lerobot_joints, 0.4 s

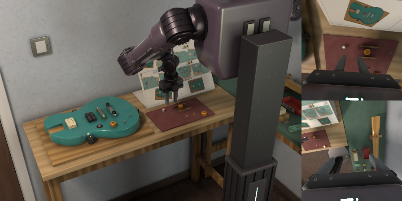R joints -12 120 15 124 -73 25 135, 378 -347 408, 0 0 -100, 0 -100 0, 110. L joints 45 23 -72 77 -76 -39 137, 434 84 74, 0 0 -100, 9 -100 0, 35. Torso joints 924. Base. Camera -990 733 1045, 80 -30 -52, -37 -93 -3
{"right_j1.pos": -12.1, "right_j2.pos": 120.2, "right_j3.pos": 15.2, "right_j4.pos": 124.4, "right_j5.pos": -73.2, "right_j6.pos": 24.6, "right_j7.pos": 135.4, "right_grip.pos": 100, "left_j1.pos": 45.0, "left_j2.pos": 23.3, "left_j3.pos": -71.8, "left_j4.pos": 77.2, "left_j5.pos": -75.8, "left_j6.pos": -38.7, "left_j7.pos": 137.0, "left_grip.pos": 32, "t1.pos": 924.2, "forward.pos": 0.0, "left.pos": 0.0, "turn_left.pos": 0.0}

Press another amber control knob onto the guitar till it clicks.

{"right_j1.pos": -12.1, "right_j2.pos": 120.3, "right_j3.pos": 15.4, "right_j4.pos": 124.5, "right_j5.pos": -73.2, "right_j6.pos": 24.7, "right_j7.pos": 135.6, "right_grip.pos": 100, "left_j1.pos": 46.1, "left_j2.pos": 12.5, "left_j3.pos": -73.4, "left_j4.pos": 65.1, "left_j5.pos": -72.0, "left_j6.pos": -40.0, "left_j7.pos": 134.3, "left_grip.pos": 32, "t1.pos": 924.3, "forward.pos": -0.1, "left.pos": 0.0, "turn_left.pos": 0.0}
